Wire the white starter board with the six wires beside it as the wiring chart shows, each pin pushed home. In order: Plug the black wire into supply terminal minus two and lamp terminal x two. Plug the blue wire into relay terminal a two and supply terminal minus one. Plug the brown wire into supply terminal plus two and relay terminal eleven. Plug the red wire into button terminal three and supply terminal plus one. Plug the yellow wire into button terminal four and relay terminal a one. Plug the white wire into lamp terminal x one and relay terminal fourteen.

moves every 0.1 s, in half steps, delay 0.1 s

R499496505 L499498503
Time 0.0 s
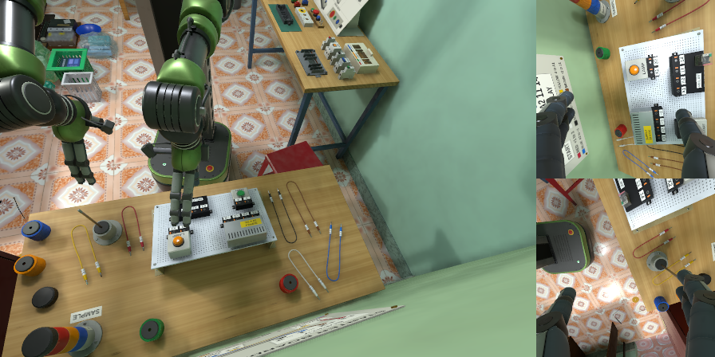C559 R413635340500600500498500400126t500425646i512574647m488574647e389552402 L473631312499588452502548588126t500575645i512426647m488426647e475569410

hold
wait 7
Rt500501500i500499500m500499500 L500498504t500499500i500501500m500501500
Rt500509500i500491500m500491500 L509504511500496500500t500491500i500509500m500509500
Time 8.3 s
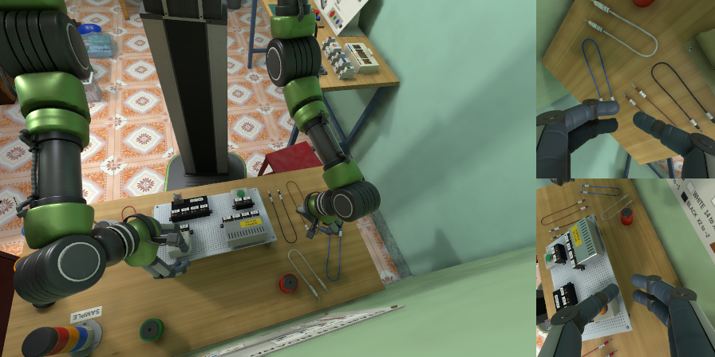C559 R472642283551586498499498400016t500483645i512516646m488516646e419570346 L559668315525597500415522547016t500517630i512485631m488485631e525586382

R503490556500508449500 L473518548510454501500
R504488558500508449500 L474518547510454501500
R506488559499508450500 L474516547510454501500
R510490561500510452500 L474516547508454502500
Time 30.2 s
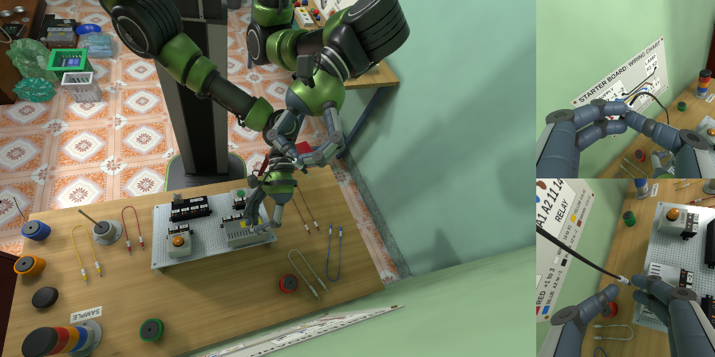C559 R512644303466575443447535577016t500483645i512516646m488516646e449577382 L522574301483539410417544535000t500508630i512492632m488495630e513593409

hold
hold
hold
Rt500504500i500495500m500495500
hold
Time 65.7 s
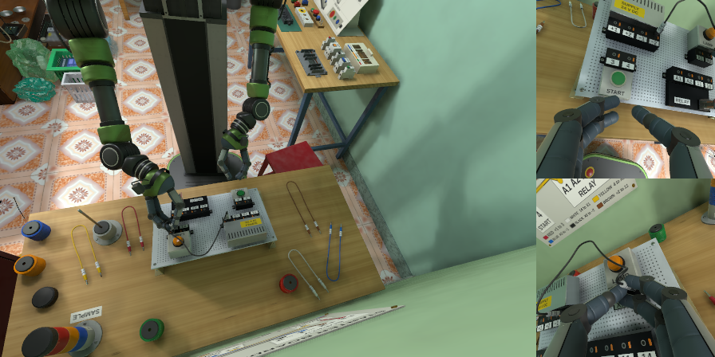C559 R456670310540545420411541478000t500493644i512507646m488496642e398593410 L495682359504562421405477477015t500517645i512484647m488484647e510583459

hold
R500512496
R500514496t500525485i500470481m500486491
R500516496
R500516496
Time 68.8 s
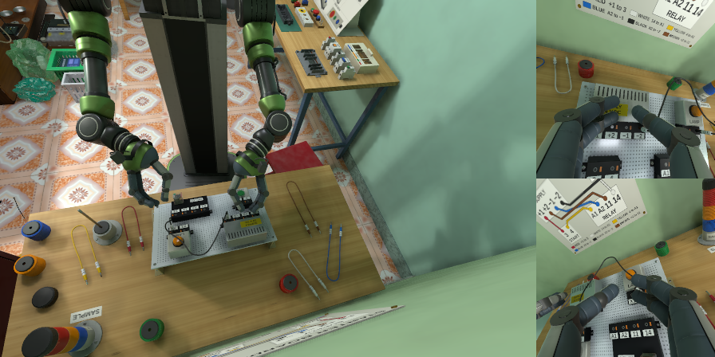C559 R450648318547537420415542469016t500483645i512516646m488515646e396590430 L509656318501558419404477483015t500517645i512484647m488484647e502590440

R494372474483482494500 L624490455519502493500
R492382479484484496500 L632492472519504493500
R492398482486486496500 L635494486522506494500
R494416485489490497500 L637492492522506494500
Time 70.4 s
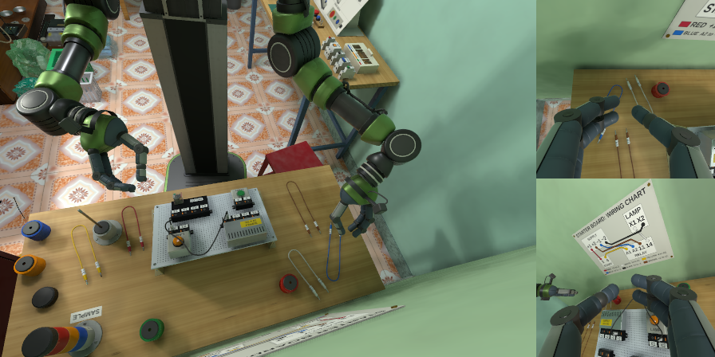C559 R448613311561523424423540450016t500483645i512516646m488516647e400590429 L572647303503585447401495486015t500517645i512484647m488484647e528590397

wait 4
L497498502
hold
hold
R498498504
hold
hold
Lt500501500m500499500
Lt500509504i500492503m500491503
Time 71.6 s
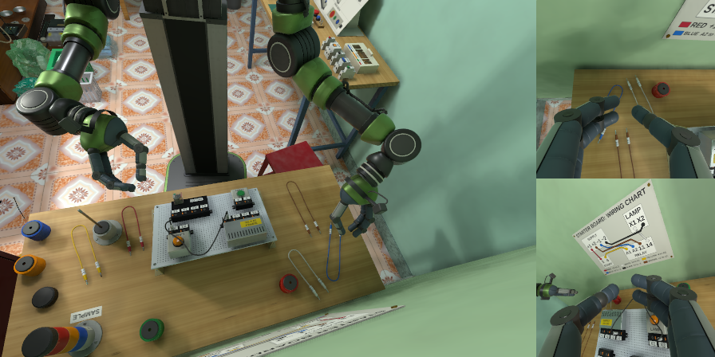C559 R448613311561523424423540450016t500483645i512516646m488516647e400590430 L572647303503585447401495486016t500517645i512484647m488484647e528590397

Lt500528506i500473505m500473505
Lt500546503i500456503m500457503
Lt500547497i500455498m500455498
Lt500534495i500465495m500464495
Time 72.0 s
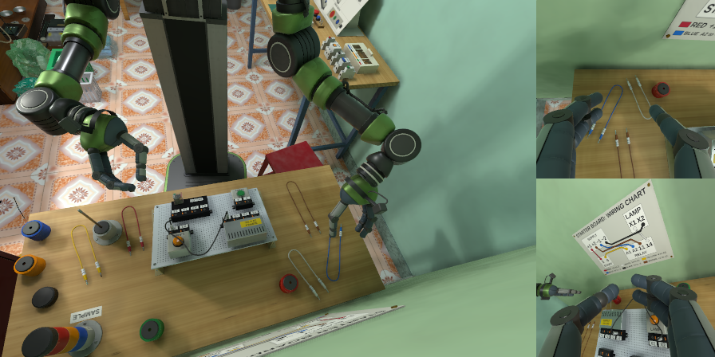C559 R448613311561523424423540450016t500483645i512516646m488516647e400590430 L572647303503585447401495486079t500550651i512453652m488454652e528590397

R498498501 Lt500518495i500480495
hold
Lm500497499
R498500501
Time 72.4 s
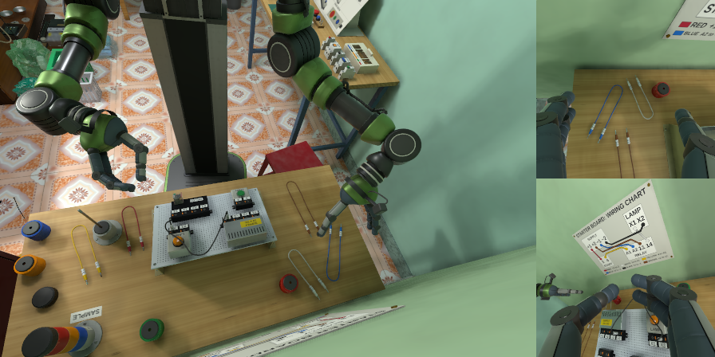C559 R448613311561523424423540450016t500483645i512516646m488516647e400590430 L572647303503585447401495486126t500575645i512427647m488426647e528590397

R498508501e501508497 L499506503e502506499
R499520503e501522497 L499518503e502520499
R499536503e500538500 L499536503e502538499
R499552503e499550498 L498552501e502550499
R498566501e500556496 L498566501e503554498
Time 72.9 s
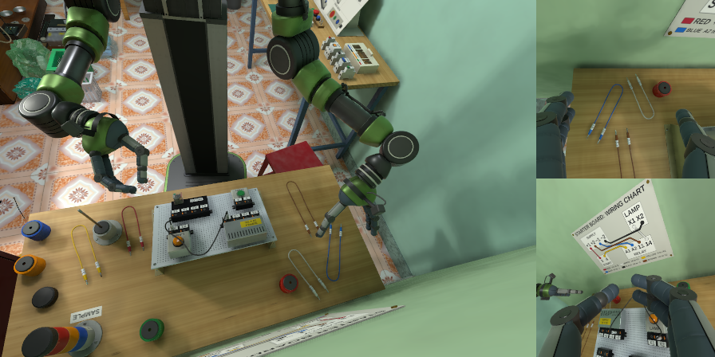C559 R448616311561523424423540450016t500483645i512516646m488516647e400593429 L572649303503585447401495486126t500575645i512426647m488426647e528592397

R498564501e501556497 L498564501e502554499
R497558502e501556497 L498558501e502554499
R498552504e500554500 L498552501e502554499
R498552504e500554500 L499550503e502554499
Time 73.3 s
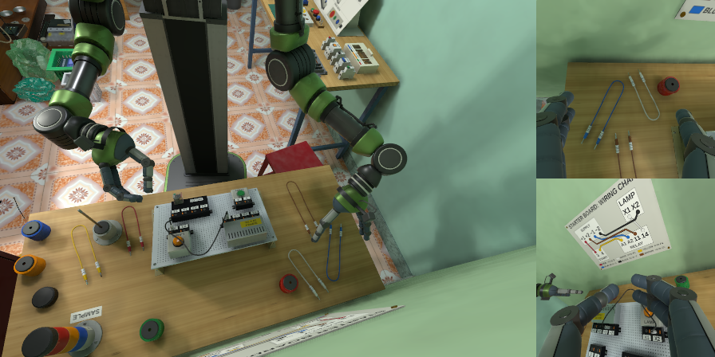C559 R448626311561523424423540450016t500483645i512516646m488516647e400602429 L572660303503585447401495486126t500575645i512426647m488426647e528601397

R499552503e499554498 L499550503e502554499
R498552501e501554497 L499550503e502554499
R498552501e501554497 L498552501e502554499
R498552501e499554498 L498550501e500554500
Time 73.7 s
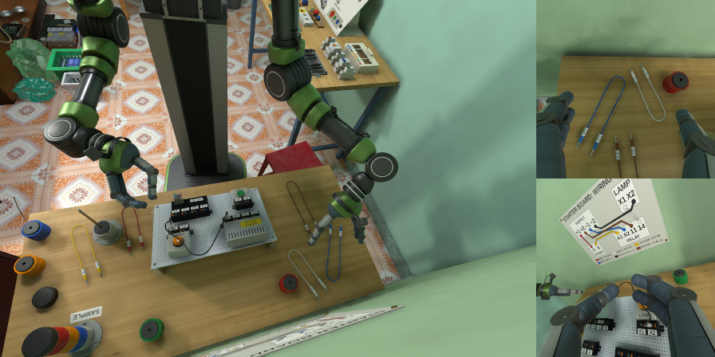C559 R448635311561523424423540450016t500483645i512516646m488516647e400611429 L572669303503585447401495486126t500575645i512426647m488426647e528610397

R498546501e500554500 L498546501e500554500
R499534503e501550502 L498534501e498550501
R499518503
hold
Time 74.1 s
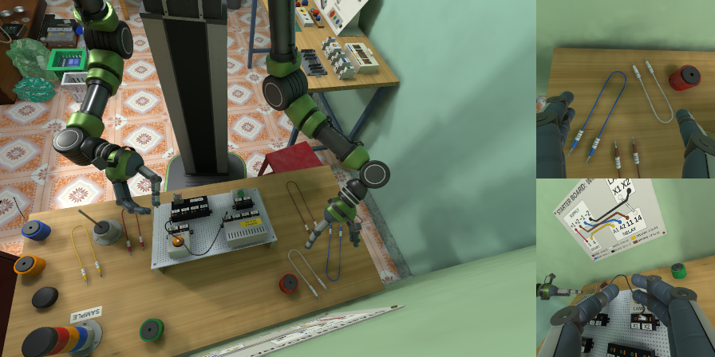C559 R448643311561523424423540450016t500483645i512516646m488516647e400619429 L572677303503585447401495486126t500575645i512426647m488426647e528619397

hold
hold
R505500501497496502500 L500502504504500500500t500494500i500505500m500505500
R513498502496490505500 L504504507511502498500t500487500i500512500m500512500
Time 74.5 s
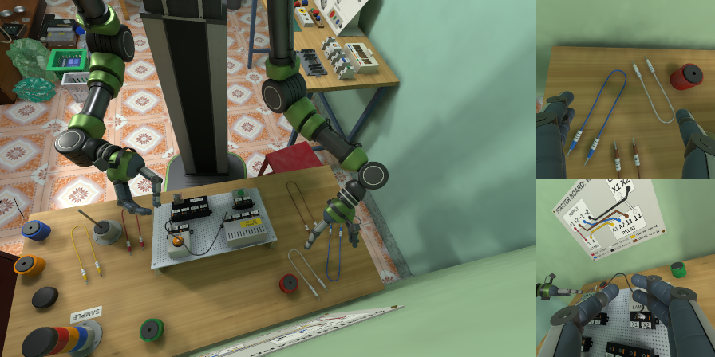C559 R448644311561523424423540450016t500483645i512516646m488516647e400621430 L572678303503585447401495486126t500575645i512426647m488426647e528621397

R529496502492480510500 L510510513524502498500t500488500i500512500
R542492501489472513500 L513512518535502496500t500488500i500511500m500510499
R554490501487466517500 L515516521543502494500t500488500i500511500m500510500
R560486500485462518500 L517516525547502493500t500488500i500511500m500511500
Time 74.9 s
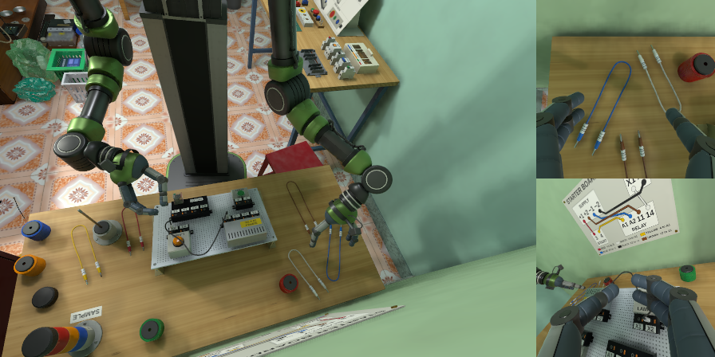C559 R453643312568523430427533440016t500483645i512516646m488516647e399622426 L573680306504591459401499487103t500560646i512440647m488440647e530620394

R563486500484460521500 L518516527549502492500t500488500i500511500m500512500
R564486502484458521500 L516514528549500492500t500488497i500511499m500511500
R564486502484458521500 L514512529551500491500t500488492i500511494m500511495
R562486503483460519500 L513512530551500491500t500487486i500512489m500511490
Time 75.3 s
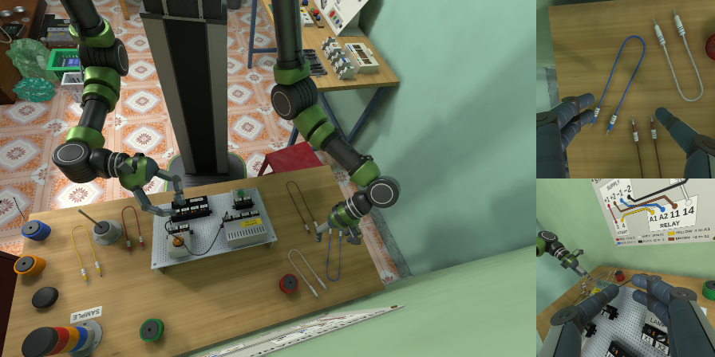C559 R464641311579526445440519422016t500483645i512516646m488516647e399624416 L577683310508599485401506488075t500545644i512454646m488453647e534617387

R559486502483462519500 L511510531551502491500t500488486i500513485m500513484
R555486503485466518500 L512510532548502491500t500489491i500511489m500511488
R548488502488470516500 L509510532546502492500t500489496i500511494m500511493
R539490503491476512500 L507512533543500491500t500490499i500510498m500511498
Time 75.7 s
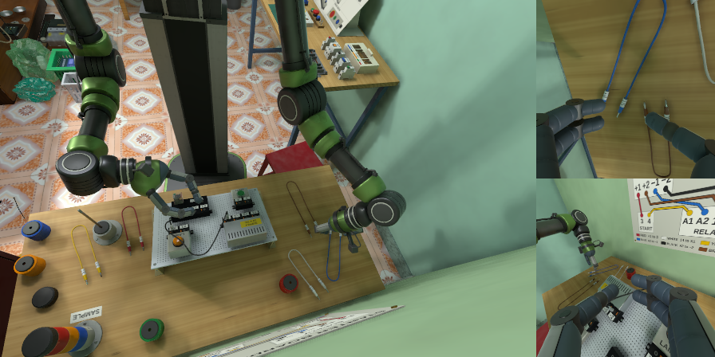C559 R474639312586531460456506410016t500483645i512516646m488516647e400625404 L579685316514598513401515492044t500530630i512470632m488469632e537613379

R527490503493482508500 L504524527535500493500t500488499i500513499m500512499
R515492503494488506500 L501536522526500494500t500495500i500505500m500511500
R508496502498492504500 L500540516516500495500t500495500i500505500m500505500
L499534510510500497500t500498499i500502499m500501499
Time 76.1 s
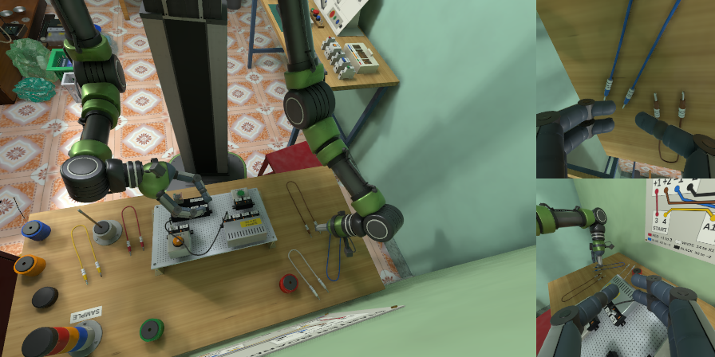C559 R479638312588534468465501406016t500483645i512516646m488516647e402624398 L580689320517593532402520495021t500520629i512480631m488482631e540608372

Lt500492496i500506497m500504497
Lt500498499i500502499m500502499
Lt500494497i500504498m500506498
Lt500501501i500500501m500500501
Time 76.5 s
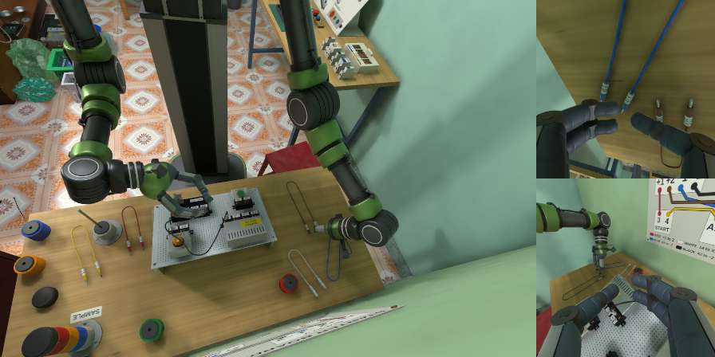C559 R480638312589534469467500406016t500483645i512516646m488516647e402624397 L580693321518592535402521496013t500515627i512484629m488484629e542606369

Lt500503503i500500502m500499502
Lt500504503i500499502m500498502
L498502501
L499506498
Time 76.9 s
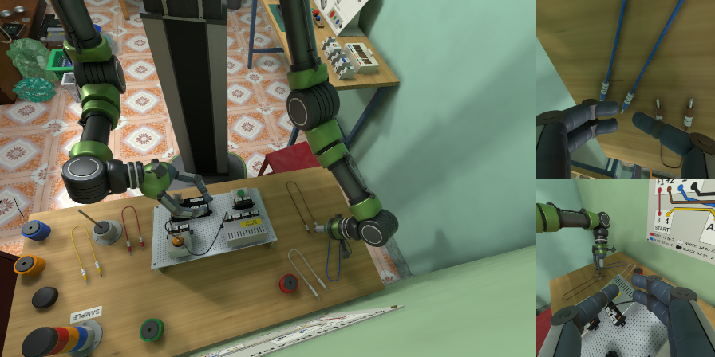C559 R480638312589534469467500406016t500483645i512516646m488516647e402624397 L580693321518592535402521496015t500517629i512484631m488485630e542606369

L499510498
L501512497500498500500
L501512497
L500512500
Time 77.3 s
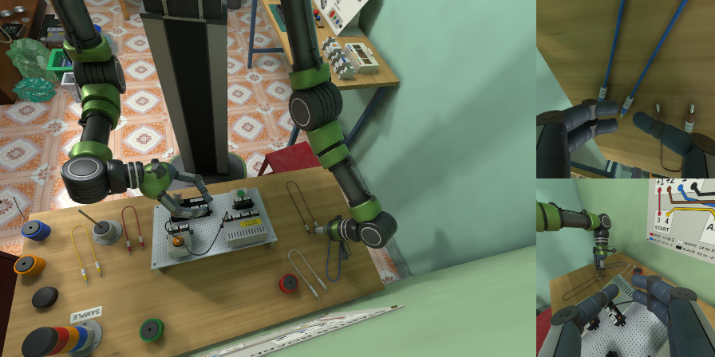C559 R480638312589534469467500406016t500483645i512516646m488516647e402624397 L581695320518592535402521496016t500517630i512484631m488484631e543604367

L498512501
L497510502
L498510501
hold
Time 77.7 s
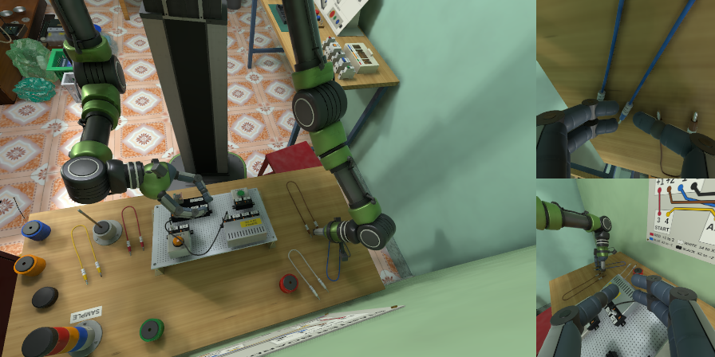C559 R480638312589534469467500406016t500483645i512516646m488516647e402624397 L581697320518592535402521495016t500517630i512484631m488484631e544602365

L498504501
L498502501
L498504504
L498498501
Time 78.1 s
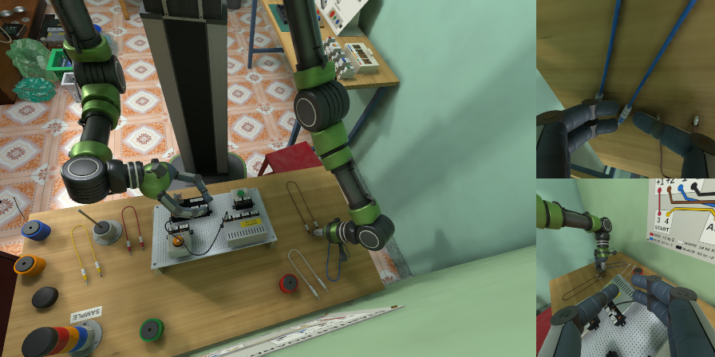C559 R480638312589534469467500406016t500483645i512516646m488516647e402624397 L581698320518592535402521495015t500517629i512484631m488484631e545601364

L499496503
hold
Lt500501501
hold
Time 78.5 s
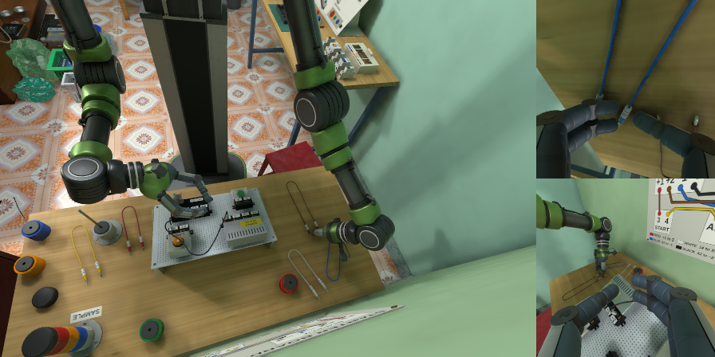C559 R480638312589534469467500406016t500483645i512516646m488516647e402624397 L581698320518592535402521495015t500517629i512484631m488484631e545601364

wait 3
L497500502t500496500i500504500m500504500
Lt500495500i500505500m500505500
Lt500495500i500505500m500505500
Lt500495500i500505500m500505500
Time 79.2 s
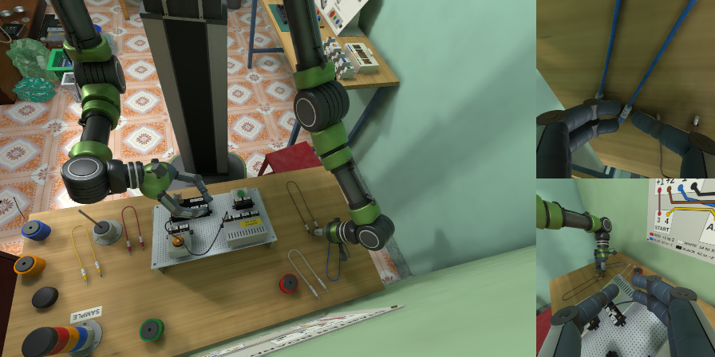C559 R480638312589534469467500406016t500483645i512516646m488516647e402624397 L581698320518592535402521495010t500514629i512487631m488487631e545601364

Lt500495500i500505500m500505500
Lt500495500i500505500m500505500
L499496503t500495500i500505500m500505500
L499490503t500499499i500501499m500500499
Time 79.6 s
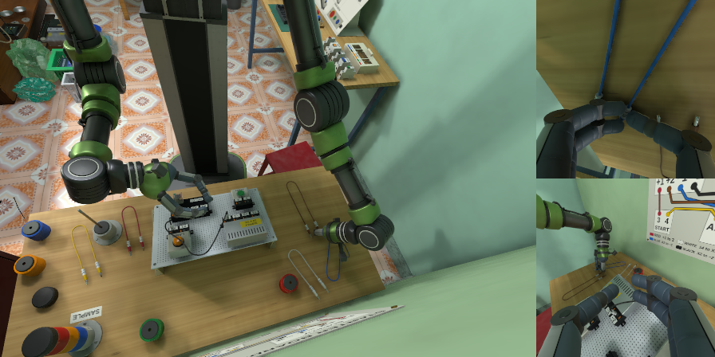C559 R480638312589534469467500406016t500483645i512516646m488516647e402624397 L581699320518592535402521495000t500509630i512492631m488492631e545601364

L498486504t500498498i500502498m500500499
L497476502i500503497
L498468501t500496498i500505497m500502499
L497466502t500498499i500504498m500502500
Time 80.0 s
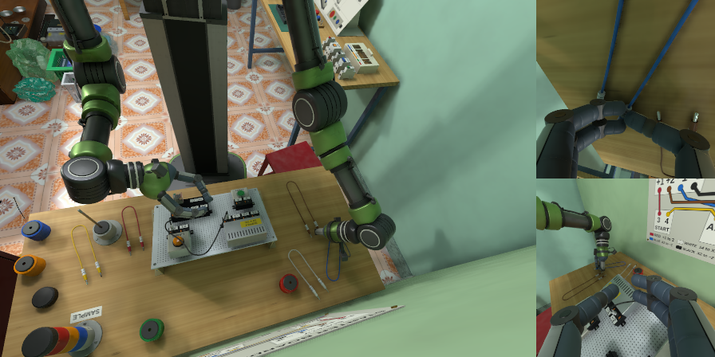C559 R480638312589534469467500406016t500483645i512516646m488516647e402624397 L581697320518592535402521495000t500507629i512492631m488494630e544603366

L499466503m500501500
L498476504
hold
hold
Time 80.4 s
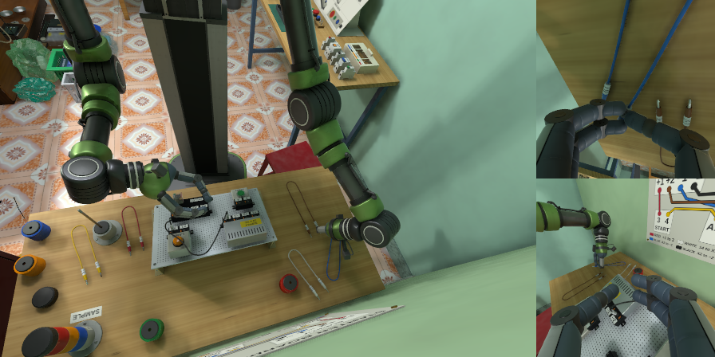C559 R480638312589534469467500406016t500483645i512516646m488516647e402624397 L581692320518592535402521495000t500507629i512492631m488495630e542605368

hold
hold
L498482501496496498500
L499466498492492498500
L501444497485484497500
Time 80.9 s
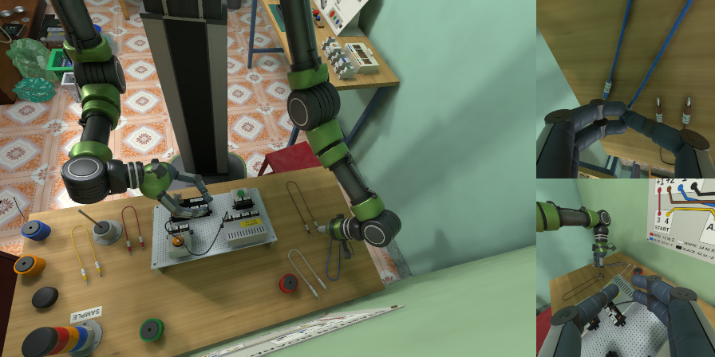C559 R480638312589534469467500406016t500483645i512516646m488516647e402624397 L581691320518592535402521495000t500507629i512492631m488495630e542606369

L503430498476478498500
L503418501470472497500
L500410504466470497500
L497402506462470499500
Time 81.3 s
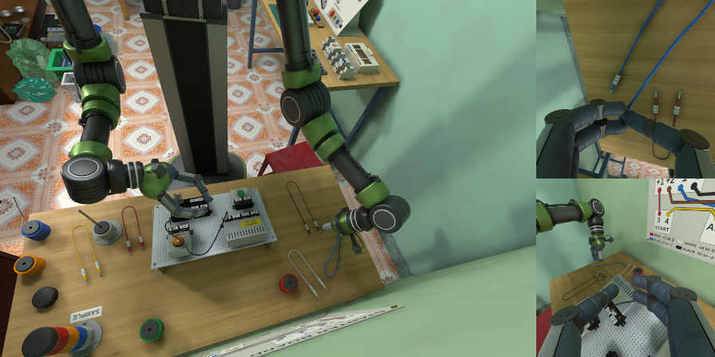C559 R480638312589534469467500406016t500483645i512516646m488516647e402624397 L581681319516595525404521482000t500507629i512492631m488495630e538612377

L494396510461472500500i500505498
L494390510460472503500m500501500
L494384510461474504500t500497499
L498378508459474505500i500505497
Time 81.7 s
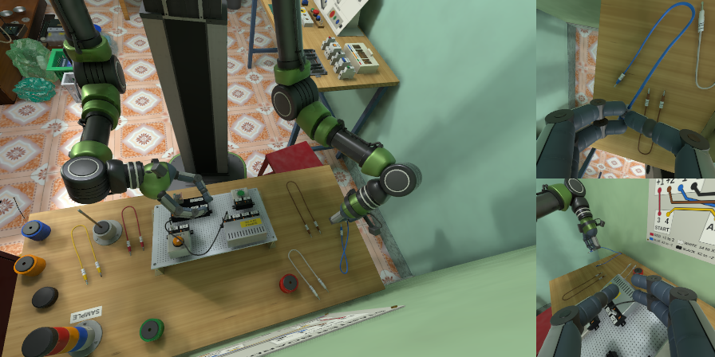C559 R480638312589534469467500406016t500483645i512516646m488516647e402624397 L581665320513599507409515462000t500508629i512492631m488495630e534617388

L500374507458476508500
L501368506458478511500
L501364506459480513500
L499360505461484513500
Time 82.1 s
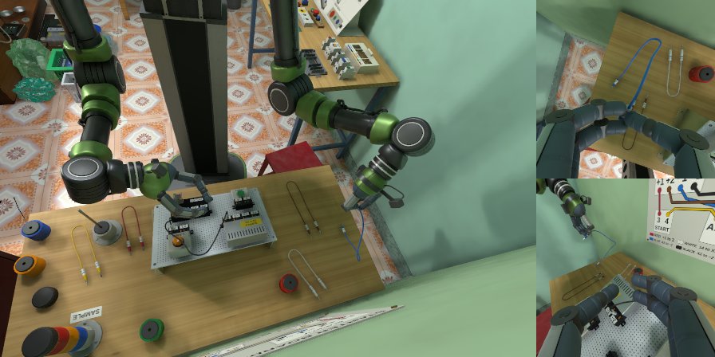C559 R480638312589534469467500406016t500483645i512516646m488516647e402624396 L581645320510598485415500448000t500508630i512492631m488496630e532619394

L491360505464486514500
L480360502468492516500
L469364502471496517500
L453368499473500518500
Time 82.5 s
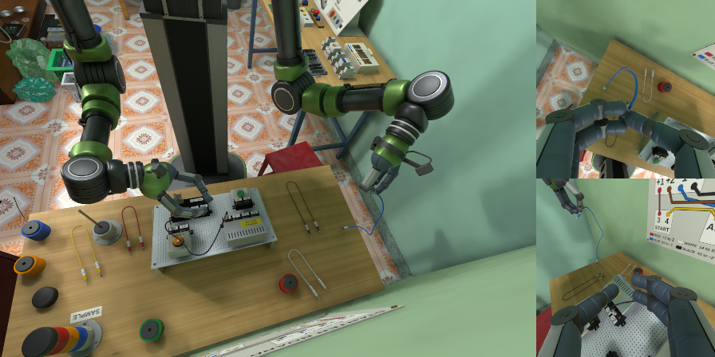C559 R480638312589534469467500406016t500483645i512516646m488516647e402624396 L580622320504594465420482443000t500507630i512492631m488496630e535619395

L441376498476504519500
L424384493479506519500
L411392490481510518500
L398406488483512519500
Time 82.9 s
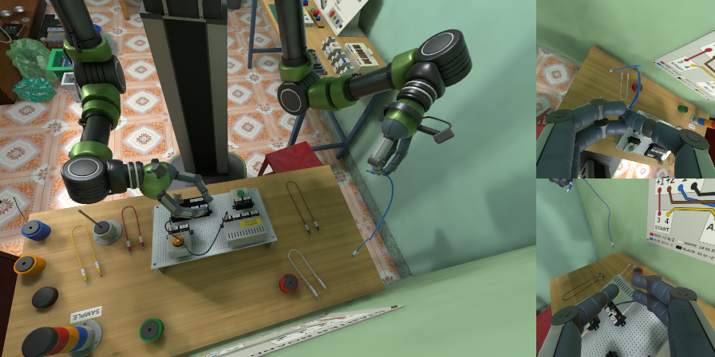C559 R480638312589534469467500406016t500483645i512516646m488516647e402624396 L571601319494588452422466447000t500507630i512492631m488496630e539617393

L390416486483514519500
L381432486486516520500
L374446486486516520500
L367460487488518519500
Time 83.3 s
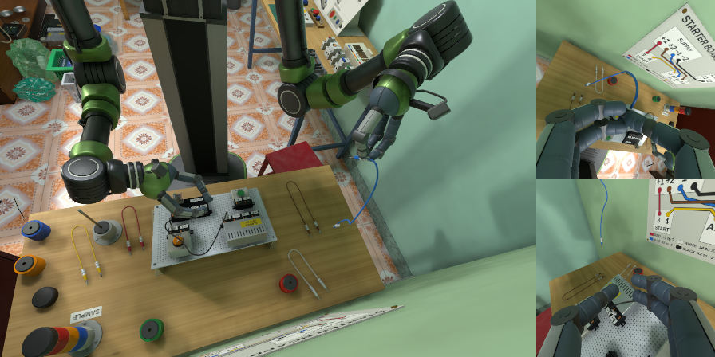C559 R480638312589534469467500406016t500483645i512516646m488516647e402624396 L554586317482582446423454456000t500508630i512492631m488496630e538617390

L366470485488518519500
L368478484488516519500
L374482483490514519500
L387486485491512517500
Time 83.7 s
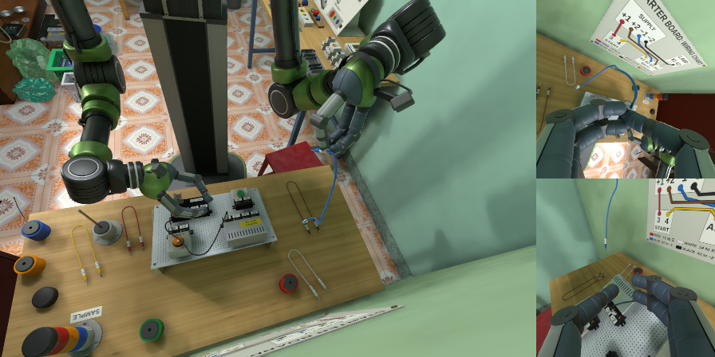C559 R480638312589534469467500406016t500483645i512516646m488516647e402624396 L532581314468576443425443467000t500507630i512492631m488496630e531619390

L402490487493512516500
L419492492492510514500t500498499
L434494494494508513500i500504497m500499500
L451494496496506509500
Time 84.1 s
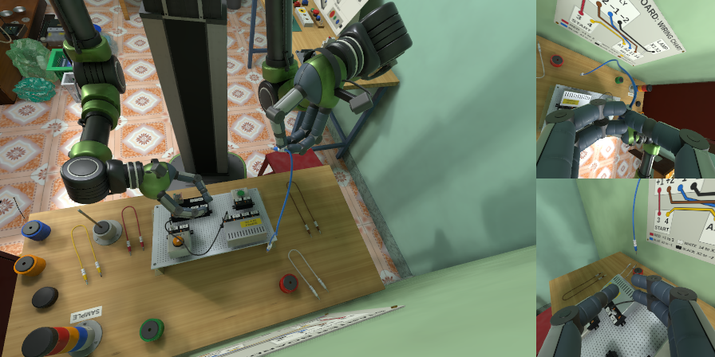C559 R479638312589534469467500406016t500483645i512516646m488516647e402624396 L514579312458570442428435474000t500508630i512492631m488496630e524621392

L467496499497504506500
L481498499
hold
hold
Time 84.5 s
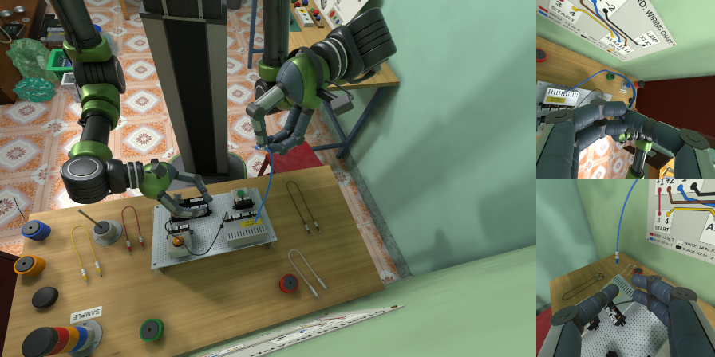C559 R480638312589534469467500406016t500483645i512516646m488516647e402624396 L508578311453567442431432477000t500508630i512492631m488495630e522621393

hold
hold
hold
L498498504
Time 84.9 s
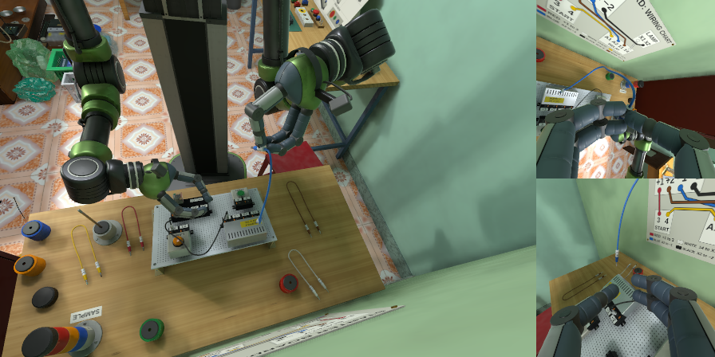C559 R480638312589534469467500406016t500483645i512516646m488516647e402624396 L507578311453567442431432477000t500508630i512492631m488495630e521621394

hold
hold
hold
hold
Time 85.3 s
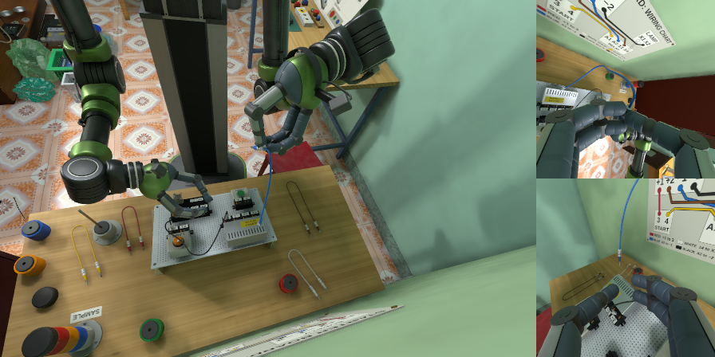C559 R480638312589534469467500406016t500483645i512516646m488516647e402624396 L507578311453567442431432477000t500508630i512492631m488495630e521621394

hold
hold
hold
hold
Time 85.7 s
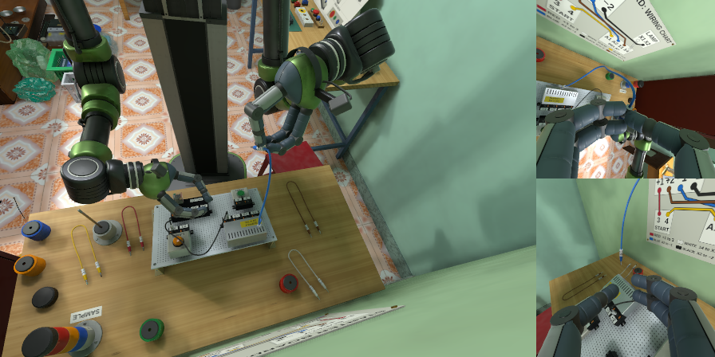C559 R480638312589534469467500406016t500483645i512516646m488516647e402624396 L507578311453567442431432477000t500508630i512492631m488495630e521621394

hold
hold
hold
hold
